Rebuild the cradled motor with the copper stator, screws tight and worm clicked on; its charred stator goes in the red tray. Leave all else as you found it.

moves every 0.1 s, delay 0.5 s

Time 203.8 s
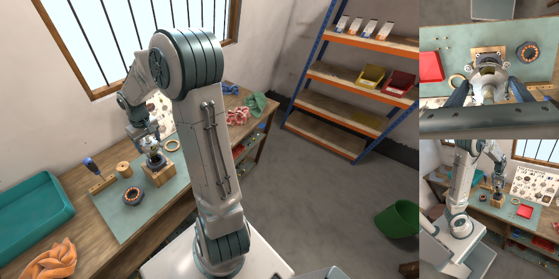C546 R440631376500600501433501426078e494528323

R440498501
R441500501500501500500
R449506501
R460513501
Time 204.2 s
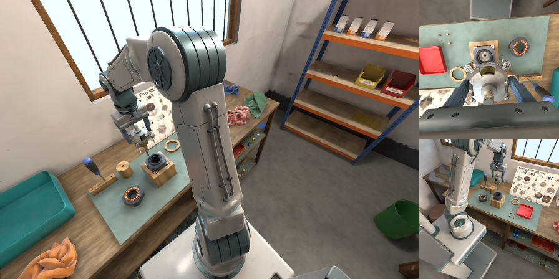C546 R428620376500600501433501426078e491529324

R477523501
R490530500
R498531500
R501528500
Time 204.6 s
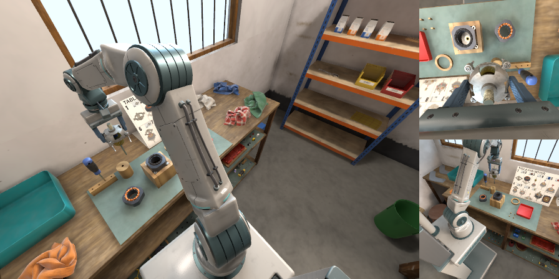C546 R403621377501600500432501427078e476539333

R501519500
R501510499
R501503499
hold
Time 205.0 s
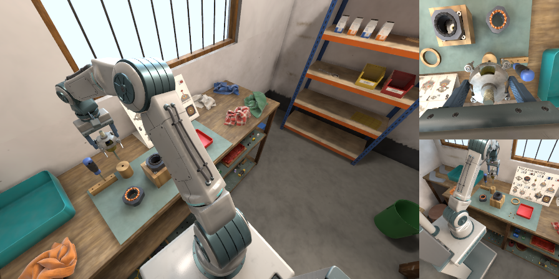C546 R396633377500600501432501427078e469545337

R500498500
hold
hold
R501499500
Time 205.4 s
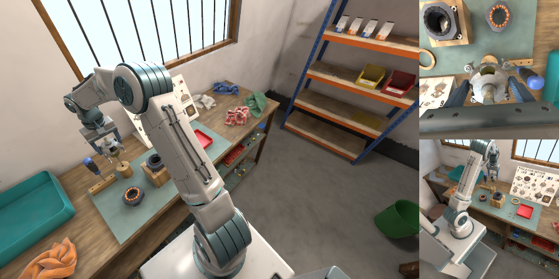C546 R397640377500600501432500426078e468547339

R501500500
R501502500
R500504499
R500506499500500501500
R500508500
R501508500
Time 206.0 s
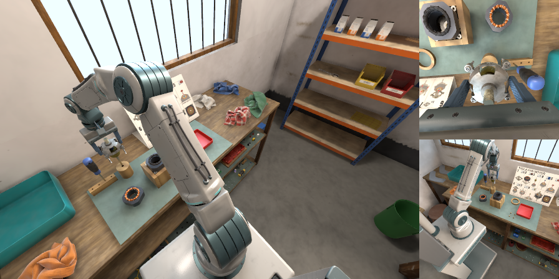C546 R397640377500600501432500426078e468547339

R501507500
R500504499
R500501500
R500499500
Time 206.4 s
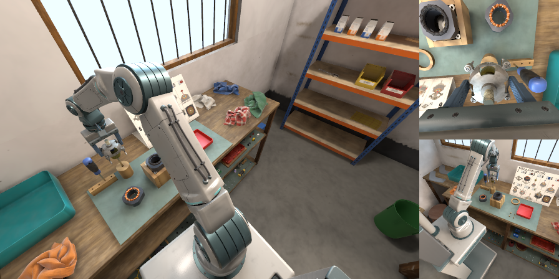C546 R396643377499600501432500426078e467548340

hold
hold
R501502500
R501508500
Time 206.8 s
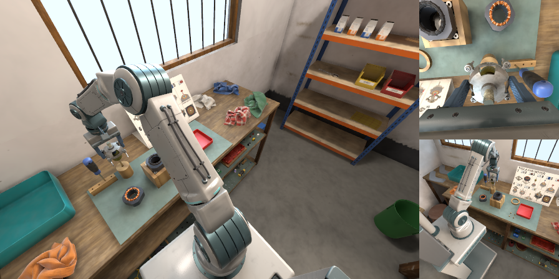C546 R396646377499600501432500426078e467549340

R500517500
R500522500
R500521500
R500517500
R501511500
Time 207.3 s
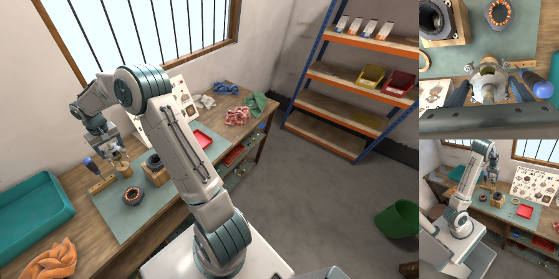C546 R397648377499600501432500426078e466550341

R501506500e499504504
R501502499e500503504
R500502500
hold
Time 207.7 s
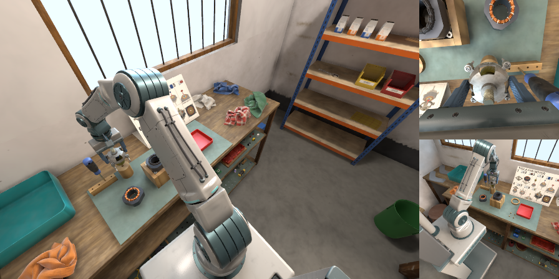C546 R396658377499600501432500426078e464554343

R500501500500500500515
hold
hold
hold
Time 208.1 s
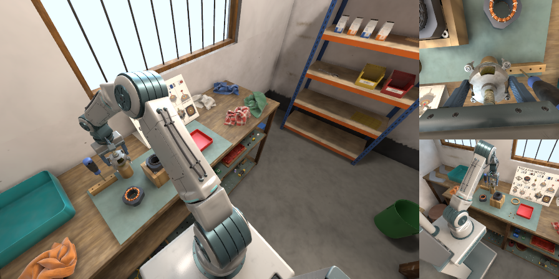C546 R396660377499600501432500426078e463555344

hold
hold
R500496500
R501490500
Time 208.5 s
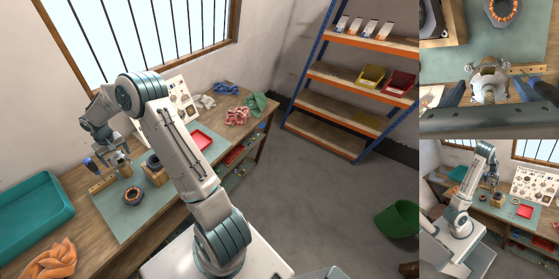C546 R396660377499600501432500426093e463555344

R502482500
R504476500
R512478499
R523484499500500499511
R537492499
R548500499
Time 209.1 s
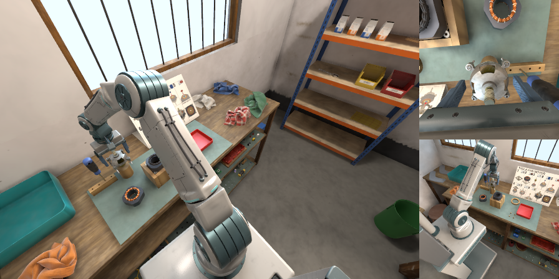C546 R397656377499600501432500427093e465553343

R556504499500499500500
R558506499
R553506499
R544506499
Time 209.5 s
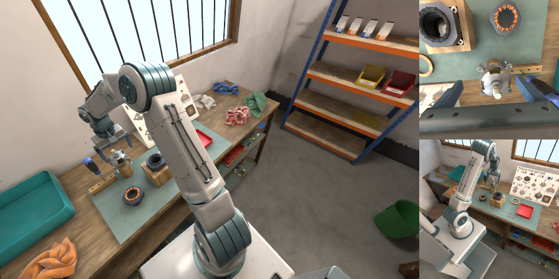C546 R409649377500600501432501426104e472545340

R530504500
R518502500
R508501500
hold
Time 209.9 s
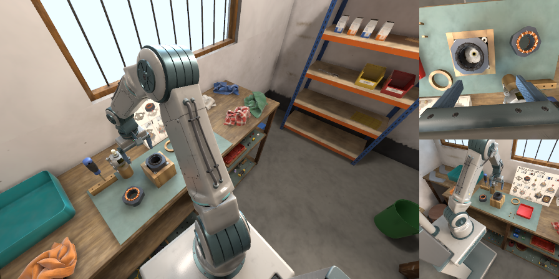C546 R430652376499600501433501426104e485537336

R501500500
hold
hold
hold
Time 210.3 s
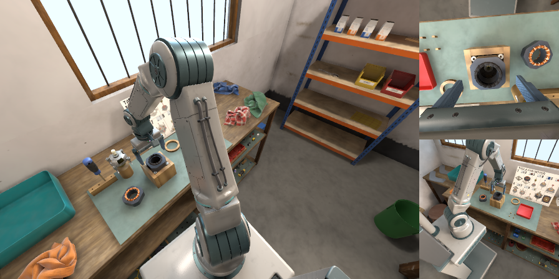C546 R439653376500600501433501426104e490535335

R499503500
R500507500
R500513500
R500517500
R500519500
R500519500
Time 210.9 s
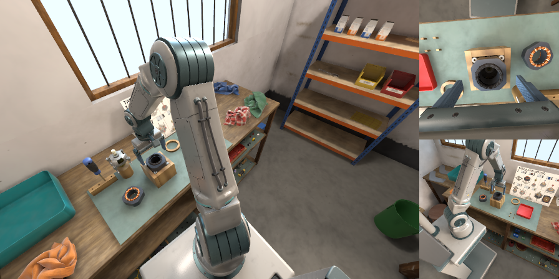C546 R440653376500600501433501426104e489535335

R500516500
R500513499
R500508499
R500505500
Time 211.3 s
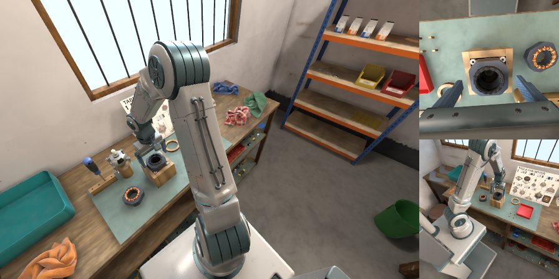C546 R440660376500600501433501426104e487538338

hold
hold
R500500500500500500460
R500500500500500500460
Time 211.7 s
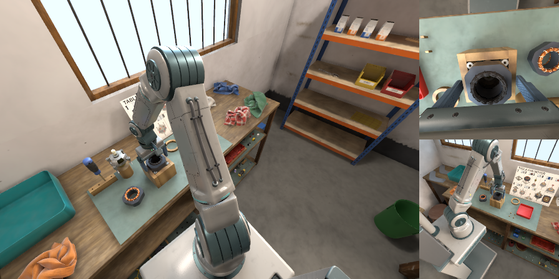C546 R439666376500600501433501426104e485541341

R500500500500500500460
R500500500500500500490
R500500500500500500490
R500500500500500500490
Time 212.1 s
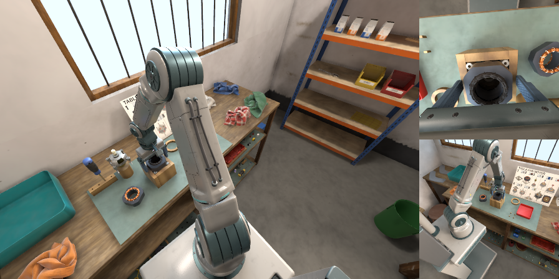C546 R439667376500600501433501426092e484541341

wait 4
R500498500
R500496500
R501493501e507497500
R502489502
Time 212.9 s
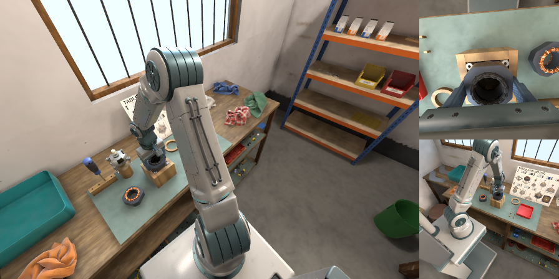C546 R439667376500600501433501426080e484541341

R506488507
R511487512
R521489522
R526493528
R533496535
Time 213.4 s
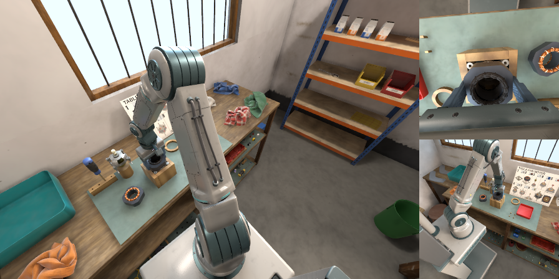C546 R440665376500600501433501426080e486540341

R538497540500501500500
R541497543
R541498543
R541498543
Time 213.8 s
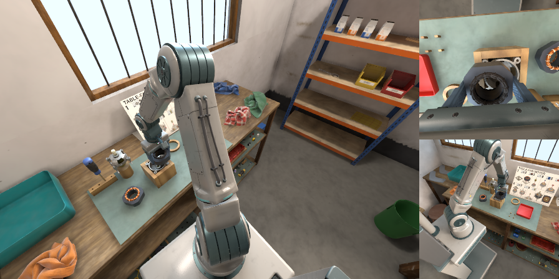C546 R448662385500600501433501426080e492540343

R541498543
R538499540500501500500
R534501536e520517517
R527504529
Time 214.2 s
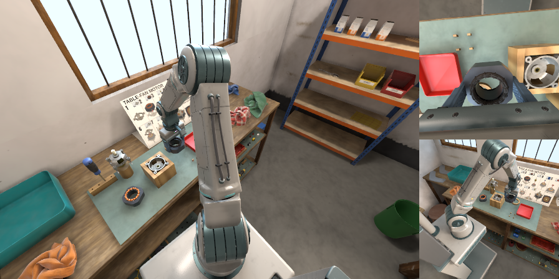C546 R465661403500600501432501426080e502544349

R521506522
R513510514
R507512508
R503512503
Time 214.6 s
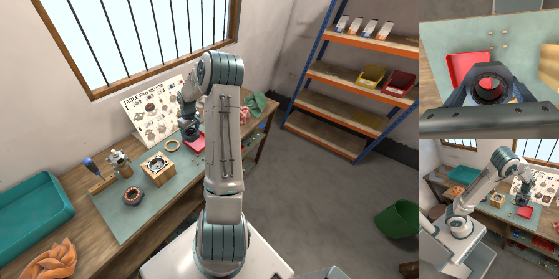C546 R484662422500600500432500427080e511550356

R500510500
R499507499
R500503499
hold
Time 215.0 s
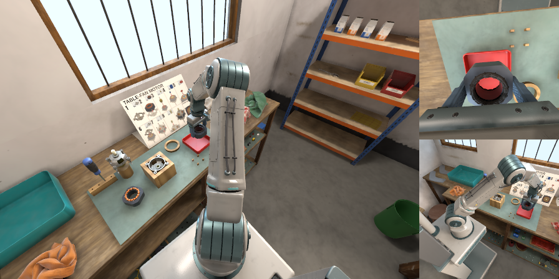C546 R489667427500600500432501427080e514556361

hold
R500498500
R500498500
hold
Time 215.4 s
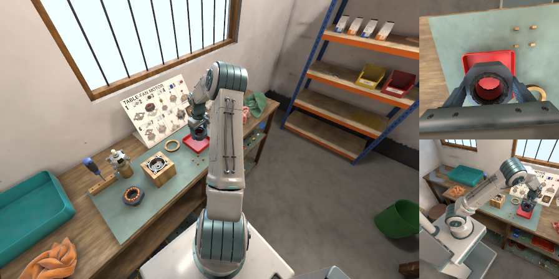C546 R489671428500600501432501427080e514559363

R498499500
R496503502
R494508505
R492513506
R492517505
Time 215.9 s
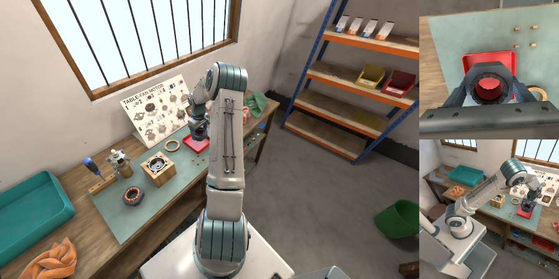C546 R489672428500600501432501427080e514559363

R494519504
R498517502
R500514500
R500508499
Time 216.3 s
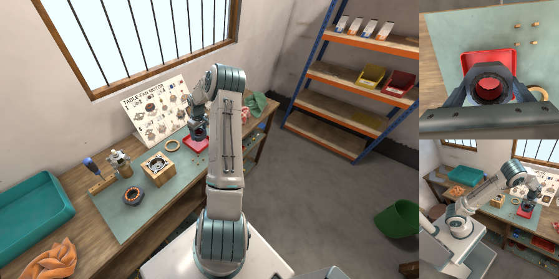C546 R487675429500600501432501427080e512562366

R500504499
hold
R500499500
hold
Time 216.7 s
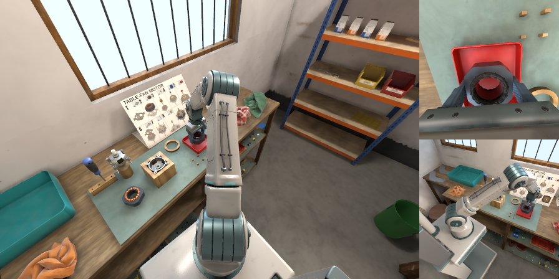C546 R485684431500600501432501427080e510568369

R500500499500500500512
hold
hold
R500501500
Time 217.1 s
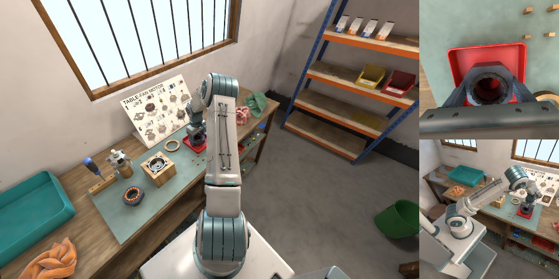C546 R485686431500600501432501427080e510569370

hold
hold
hold
R500493500
R500485500
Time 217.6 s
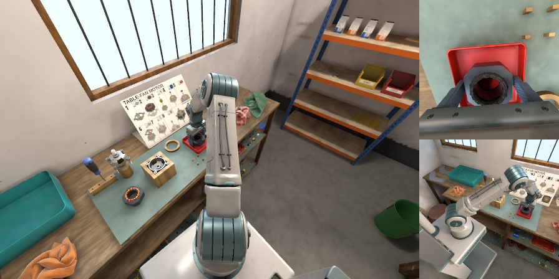C546 R485686431500600501432501427092e510569370

R500472499
R499463498
R496461494500499500500
R491464488500498500511
